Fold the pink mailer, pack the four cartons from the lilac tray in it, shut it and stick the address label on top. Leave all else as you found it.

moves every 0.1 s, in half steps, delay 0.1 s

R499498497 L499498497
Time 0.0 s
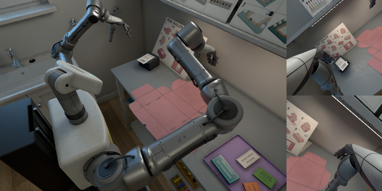C545 R566639435500600500589500545104t509490633i525612635m507613635r489613631e557617338 L458635512500600500411500454104t509510633i525388635m506387635r489387631e369641489

B496502501
B485507504
B470513508
B458518511
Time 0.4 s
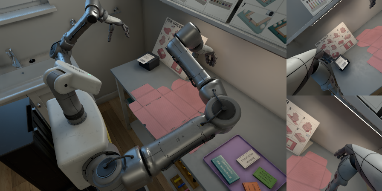C545 R560640436499600500589501546104t509490633i525612635m507613635r489613631e550617340 L450635512499600499411499453104t509510633i525388635m506387635r489387631e361641488

B450521514
B448523514
B451522513
B458518511
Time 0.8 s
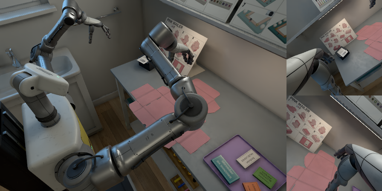C545 R531638440500600500587500550104t509490633i525612635m507613635r489613631e528617343 L419634511500600499413500450104t509510633i525388635m506387635r489387631e332641484

B470512509
B485506505
hold
hold
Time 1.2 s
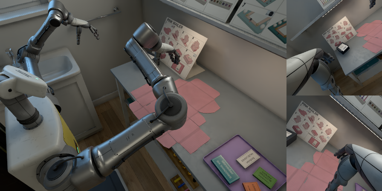C545 R521639441500600500586500551104t509490633i525612635m507613635r489613631e519617344 L408634510500600500414500449104t509510633i525388635m506387635r489387631e322640481

hold
hold
hold
hold
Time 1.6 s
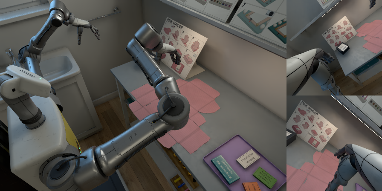C545 R521639441500600500586500551104t509490633i525612635m507613635r489613631e519617344 L408635510500600499414500449104t509510633i525388635m506387635r489387631e322641481

hold
hold
hold
L497498497
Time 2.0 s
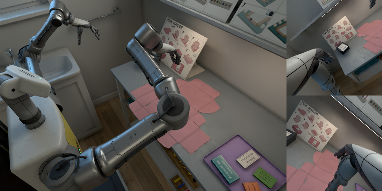C545 R522639441500600500586500551104t509490633i525612635m507613635r489613631e519617344 L408635510500600499414500449104t509510633i525388635m506387635r489387631e322641481

R497498497e501498503 Le498498499
Re502492501
Re504492501 Le496494499
hold
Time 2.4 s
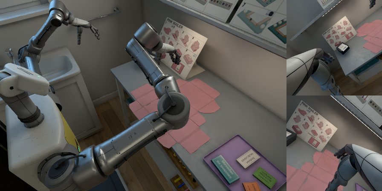C545 R522639441500600500586500551104t509490633i525612635m507613635r489613631e520615344 L408635510500600500414500449104t509510633i525388635m506387635r489387631e321640481

Re504494501 Le494492498
Re504490501 L499500497e493490495
Re504484500 Le491488494
Re504488500 Le491490494
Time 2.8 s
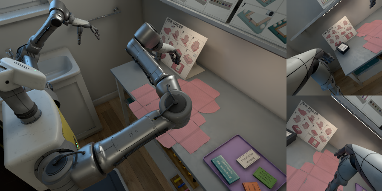C545 R522639441500600500586500551104t509490633i525612635m507613635r489613631e521613343 L408635510500600499414500449104t509510633i525388635m506387635r489387631e320639480

Re504488500 Le491488494
Re504488501 Le494488493
R499500497e504486501 Le492488493
Re504484500 Le492486493
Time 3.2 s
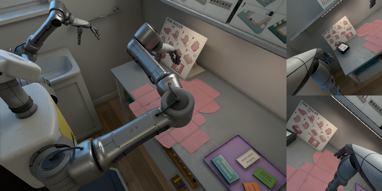C545 R522639441500600500586500551104t509490633i525612635m507613635r489613631e522610343 L408635510500600499414500449104t509510633i525388635m506387635r489387631e318636479

Re504484500 Le492486493
Re504486500 Le493484491
Re502484501 Le491482490
Re502484501 Le491484490
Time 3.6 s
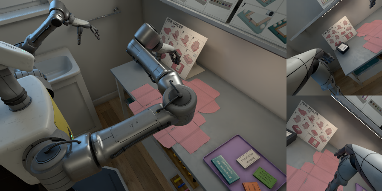C545 R522639441500600500586500551104t509490633i525612635m507613635r489613631e523606342 L408635510500600499414500449104t509510633i525388635m506387635r489387631e316633477

Re502486501 Le493484491
Re502486501 Le493484491
Re502486501 Le495484491
Re500484500 Le495484491
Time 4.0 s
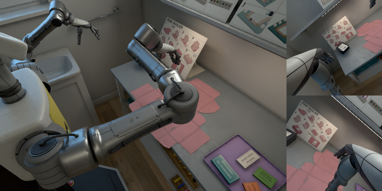C545 R521639441500600500586500551104t509490633i525612635m507613635r489613631e524603342 L408635510500600499414500449104t509510633i525388635m506387635r489387631e315630475

Re500486500 Le495484491
Re499488502 Le495484491
Re499488502 Le496484490
Re499484502 Le496482490
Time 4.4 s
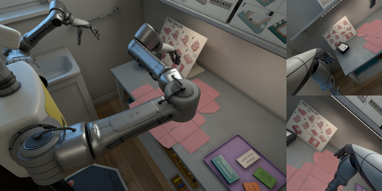C545 R522639441500600500586500551104t509490633i525612635m507613635r489613631e524600341 L408635510500600499414500449104t509510633i525388635m506387635r489387631e313627472

R500498496e499484502 Le496480490
Re499486502 Le497482490
R499496497e499488502 Le499486493
Re499492504 L500496496e500490496
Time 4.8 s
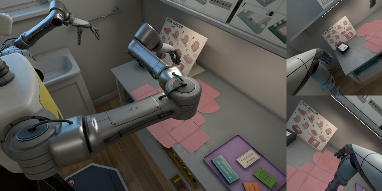C545 R522639441500600500586500551104t509490633i525612635m507613635r489613631e524596341 L408635510500600499414500449104t509510633i525388635m506387635r489387631e312623470

Re499494504 Le501492498
hold
Re499498504 Le500496500
hold
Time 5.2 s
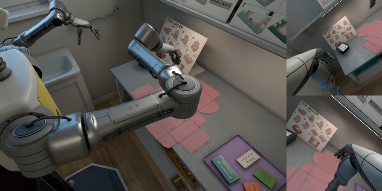C545 R522639441500600500586500551104t509490633i525612635m507613635r489613631e524595341 L408635510500600499414500449104t509510633i525388635m506387635r489387631e312622469

hold
hold
hold
R520522467499496502500t500503501i500497501m500497500r500497500 L533518483499502502500t500497501i500503501m500503500r500504500
R539546436497490503500t501505501i500495501m500495500r500495500 L568540469499504504500t501495501i500505501m500505500r500505500
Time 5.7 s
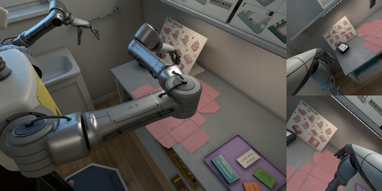C545 R522639440500600500586500551104t509490633i525612635m507613635r489613631e525596338 L409635510500600499414500449104t509510633i525388635m506387635r489387631e313622470

R552562420496488505500m500495500r500495500 L587548460499506504500m500505500r500505500
R554560420497488507500t501504500i500497500m500495500r500495500e521528420 L588548458499506504500t501496500i500503500m500505500r500505500
R548558424497490507500m500499500e517524421 L583550460499506504500i500502500m500501500e561508535
R545558425496490505500t500509501i500496500m500497500e512522423 L582550462499504502500t500491501i500504501m500503500e573524534
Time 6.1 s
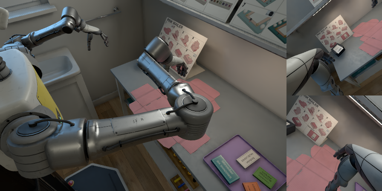C545 R532652425496600497581505558094t510496634i525606636m506606635r489607631e530603320 L426646502495600498412495452094t510504634i525393636m506394635r489394631e324620478

R546560424496488505500t500500499i500501500m500499500e509524424 L583552460499504502500t500501500i500499500e581536530
R548558424496488505500t500501500i500501500e506520427 L585550461497506501500t500499500i500499500m500501500e587542524
R550558423496488505500t500512501i500493501m500496500 L587550460497506503500t500488501i500506501m500504501
R550558423496490505500t500499500i500498500m500499500 L587550460499506504500t501474500i499514501m500507500
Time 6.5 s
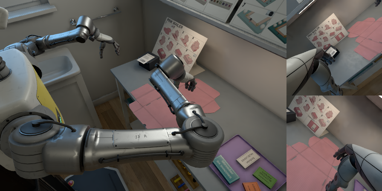C545 R542665409494600493575509565091t510499634i525606636m506605635r489606631e531607304 L444657495492600496411491455091t510501634i525394636m506395635r489395631e341628484

R550560423496490505500i500500499 L585550459499506502500t500503499i500497499m500499500
R548558424498490506500m500502500 L583550460499506502500t498512498i500493498m500497499
R548558424496488505500 L585550461499504502500t497517498i501492498
R548558424496488505500e495504455 L585550461499504504500t499507499
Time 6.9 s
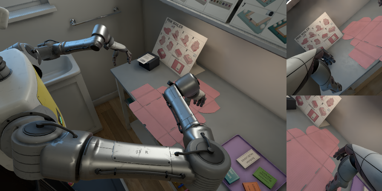C545 R553678394490599490570514570090t510498634i525604635m506604635r489606631e530611291 L461668487489599495410488459087t511498634i525395636m506396635r489395631e360638484

R548558424496490505500 L585550461499506504500i500501500
R544556429498490506500 L585550461499506502500
R527534455 L585550461499506502500
R509510482 L584550463499504504500
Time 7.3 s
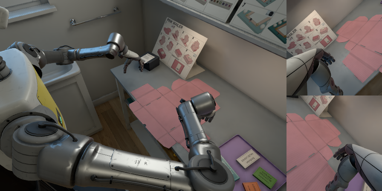C545 R562690379487598486563519575091t510498634i525605635m506605635r489605631e529611283 L479679480485599494409484463091t510503634i525396635m506396635r489395631e379646480

L584550463499504504500
L579548465497506501500
L548530476
L517510490
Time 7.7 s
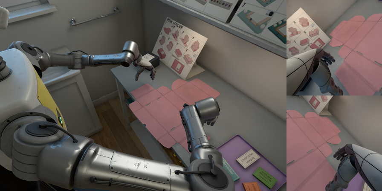C545 R563690378488598486563519575091t510498634i525605635m506605635r489605631e529611283 L496690472481598493408480467091t510502634i525396635m506396635r489395631e395650475

R496496499
hold
hold
hold
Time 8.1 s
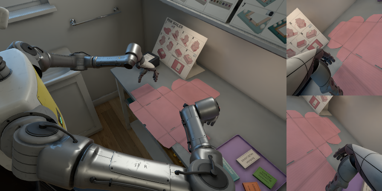C545 R563690378488598486563519575091t510498634i525605635m506605635r489605631e529611283 L497690472483598493408481467091t510503634i525396635m506396635r489395631e395650474

L497498501
L496496500
R496496500
hold
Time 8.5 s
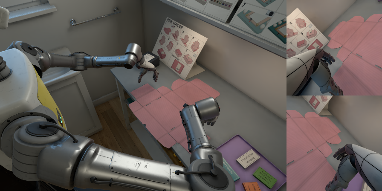C545 R563690378488598486563519575091t510498634i525605635m506605635r489605631e529611283 L497690472483598493408481467091t510503634i525396635m506396635r489395631e394650475

R498498499
hold
Re498514506
Re491538501
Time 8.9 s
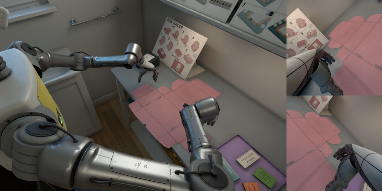C545 R563690378488598486563519575091t510498634i525605635m506605635r489605631e529612283 L497690472483598493408481467091t510503634i525396635m506396635r489395631e394650475

Re483562500
Re478574502
Re475574507
Re474572511
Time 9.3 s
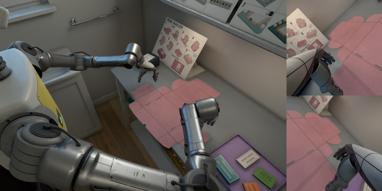C545 R563690378487598486563519575091t510498634i525605635m506605635r489605631e524626282 L497690472483598493408481467091t510503634i525396635m506396635r489395631e394650475

Re472570517
Re478552517
hold
hold
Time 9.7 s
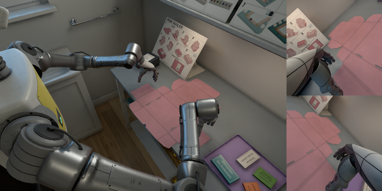C545 R562690378487598486563519575091t510498634i525605635m506605635r489605631e520636283 L497690472483598493408481467091t510503634i525396635m506396635r489395631e394650475

hold
R500532496 L500534496
R500564494 L502566494
R500570496 L501570496
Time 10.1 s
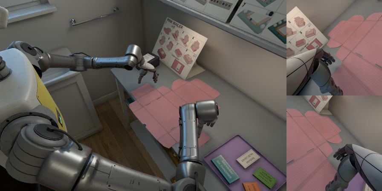C545 R563697378487598486563519575091t510498634i525605635m506605635r489605631e518639284 L497697472482598493408481467091t510503634i525396635m506396635r489395631e394653473

R499550497 L499550497
R498526499 L496524499
Lm500499501
R497510497497500501500 L499508497
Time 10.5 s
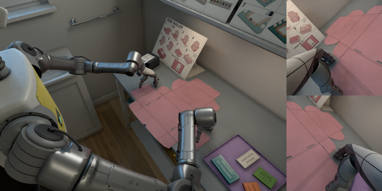C545 R563703378489599487563517576090t510498634i525605635m506604634r489605631e517642285 L497703472484598494407483467092t510503634i525395635m506395634r489395631e394655471

Rm500501501
R493508495497498503500 L497508497499502504500
R474506483497488503500 L482504486499514504500
R457502474497478503500 L468502477499530504500
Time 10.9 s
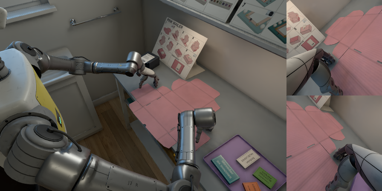C545 R562703377490599486561517578092t510498634i525605635m505607634r489605631e516642283 L496703471484599495406483470092t510503634i525396635m505394635r489395631e392655471

R454502469497472503500m501499502 L464502481499538504500
R463502470499470504500m501497502 L469502492499538504500m502502501
R473504472499470504500 L474502500499538504500
R478504474496470505500m501496501 L478502502499538504500m501503501
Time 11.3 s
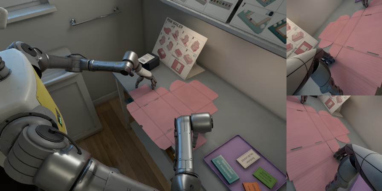C545 R555702371493599485544517588092t510498634i525606635m506607636r489605631e516639275 L491702469483598500402483496092t510503634i525395635m507394635r489395631e387651475

R477504476496470505500i500498501 L481502503499538504500
R477506476497470503500m501496500 L481502503499538504500
R477506478497468503500i501498501 L482504501499538504500
R477506478497470503500 L482504501499536504500m501502501
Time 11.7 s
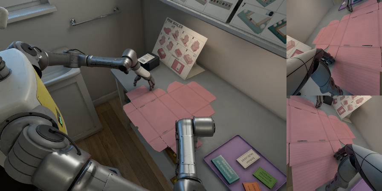C545 R551702367497598483523517596091t510498634i523607635m507603636r489605631e516635270 L488702470483598505404482522091t510503634i524395635m506395635r489395631e385646480

R478504480497472503500i502496501 L480504496499532504500
R486498481497472503500i502495501m500501500 L482496497499530504500i501500500m501502501
R511464489497470503500 L498464510499530504500
R530432501497470501500i502496500 L513430522499530502500
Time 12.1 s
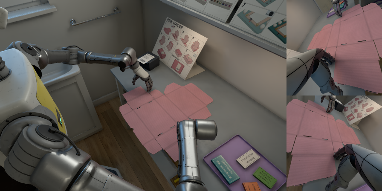C545 R550700364499598482503518598089t510498634i525603636m507604636r489605631e518631268 L485700471483598509412481543090t510503634i525396635m507397636r489395631e385641483

R501440530502472501500i500500499 L483442493495524496500m499499499
R449476557507476503500i499502499 L435480452491518490500
R418496570509478504500i499503500 L405504430489514489500
R415500572510480502500 L400506427489514489500
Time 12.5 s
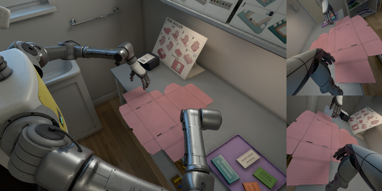C545 R544693374501599486485514598090t510498634i525604635m507604636r489605631e521629274 L476693465490599507418488556091t510503634i525396635m506396635r489395631e375637485

R419504573510480502500 L404508427489514489500
R422506572510482502500e501524550 L407510426489514489500
R422504572510480502500e499524551 L407510426489514489500
R420504569510480502500e495528554 L405510425489514489500
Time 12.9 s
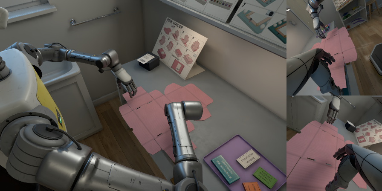C545 R527694390502600493471507595090t510498634i525605636m507604636r489605631e521634284 L457695450499600501424499565091t510503634i525396635m506396635r489395631e354638483

R420504569511480504500 L405508425489512489500
R424504564509482504500 L411508427489512489500
R451502541506488500500 L443504453
R481500514504496500500 L480502481496504499500
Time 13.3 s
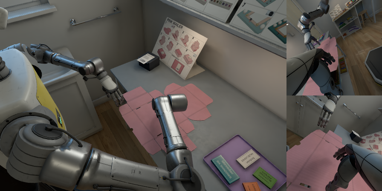C545 R512695403501600499459502591090t510498634i525605636m507604636r489605631e519639294 L441697436507600495429509570091t510503634i525396635m506396635r489395631e338635479

hold
hold
L499498497
hold
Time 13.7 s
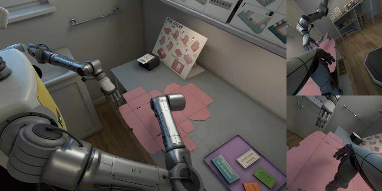C545 R512695403500600500459500591090t510498634i525605636m507604636r489605631e519640294 L441697436506600494430509571091t510503634i525396635m506396635r489395631e338635479

R497496497 L497498497
L497498497
R500498496
hold
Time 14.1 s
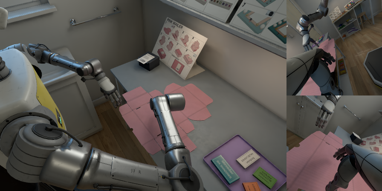C545 R512695403500600500459500591090t510498634i525605636m507604636r489605631e519640294 L440697436506600494430509571091t510503634i525396635m506396635r489395631e338635479

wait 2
Lt500497501i500497499m500499500
Lt503477504i501485495m500490500r500496500
Lt509443499i502470488m500472497r498487497
Lt515417483i503461478m499450483r495464487
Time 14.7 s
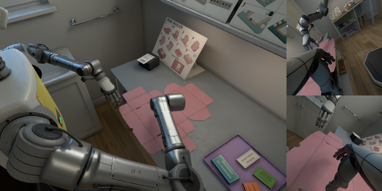C545 R512695403500600500459500591090t510498634i525605636m507604636r489605631e519640294 L440697436506600494430509571086t512491636i526387633m506390636r489393631e338635479

Lt516419467i503466475m498456481r493457479
Lm498473483r494466479
Lt506476482i501491490m499489490r497485487
Li500497496m500493493r499494493
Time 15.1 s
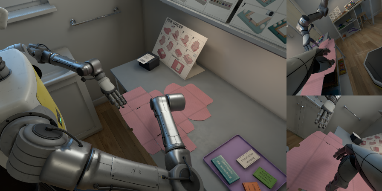C545 R512695403500600500459500591090t510498634i525605636m507604636r489605631e519640294 L440697436506600493430509571043t529403608i529347607m505340616r481347610e338635479

Lt501495495m500495495
R498512499 L485512479500498500500t501495495
R499540504 L463536448500496500500i500499500
R497554503500498500500 L446554426500494500500
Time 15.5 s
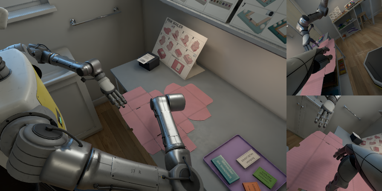C545 R512697403500600500459500591090t510498634i525605636m507604636r489605631e518642295 L439699433506600493429509570040t530396602i529346604m504334610r481344605e335638476

R496546500 L444562419501494498500
R499528497500500500500 L462570418501490498500
R500516496 L492578423502484501500
Rm499502501 L524576434502480501500
